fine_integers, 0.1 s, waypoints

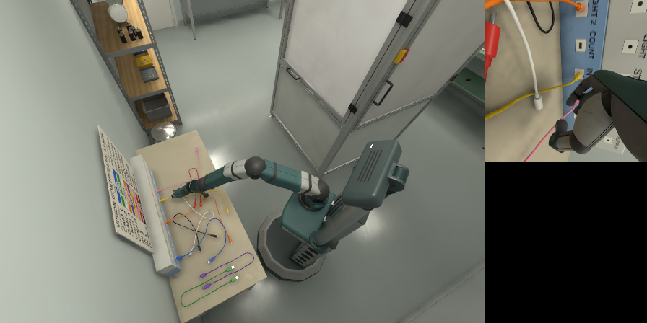R 736 327 55, 67 -24 -71, 33 94 0, 17, tips 17 25 106, 17 70 107, 7 44 74. Base. Camera 97 591 1283, 30 -45 -84, -82 -57 1
73612,32729,5479,3963,23303,-1674,1695,1711,2482,10587,1734,6954,10743,669,4399,7435,0,0,0

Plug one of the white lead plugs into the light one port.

73576,32849,5044,4027,23373,-1689,1657,1711,2582,10588,1734,6754,10743,664,4349,7472,-60,0,3
